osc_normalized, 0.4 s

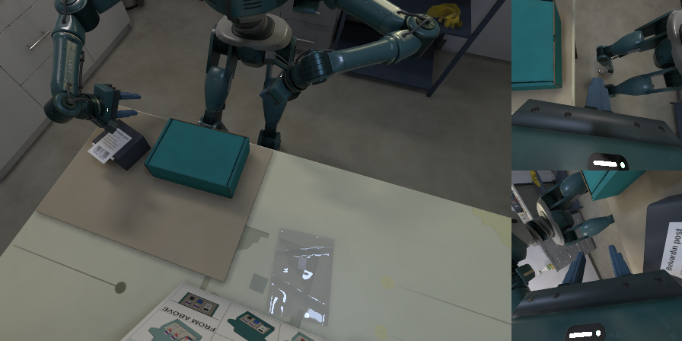R 444 -226 149, -72 27 -65, 61 -22 -76, 43. L 332 159 189, -17 -62 -77, -96 26 0, 0. Base. Camera 895 299 810, -44 -14 -89, -28 96 -1

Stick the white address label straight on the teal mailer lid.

[0.000, 0.000, 0.000, 0.000, 0.000, 0.000, 0.22, -0.004, -0.001, -0.002, 0.000, 0.000, 0.000, 1.00, 0.484, -0.156, -0.008]
